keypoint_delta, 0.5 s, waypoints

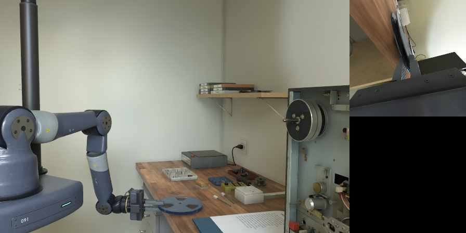R -52 427 1121, 100 0 -9, 0 -100 0, 12. Camera 434, 0 6 100, 100 0 0

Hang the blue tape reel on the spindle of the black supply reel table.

R492438489499473485496498483
